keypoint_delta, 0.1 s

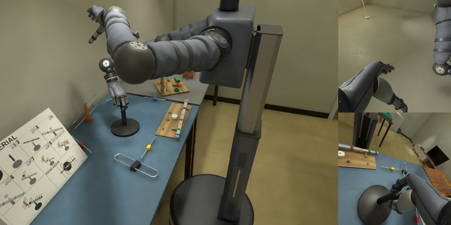R -239 651 1048, 0 100 1, 57 1 -82, 20, tips 15 27 125, 24 62 126, 6 63 126, -10 40 66, -21 39 59. L -299 247 976, -71 61 35, -2 48 -88, 96, tips 15 12 123, 21 -106 124, 4 -106 125, -13 -107 122, -28 -104 102. Camera 792, 0 55 84, 100 0 0

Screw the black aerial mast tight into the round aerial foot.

R500501501518500488483500511t501519494i498495497m499493496r500500498l500500498 L500500501i500500500m500500500
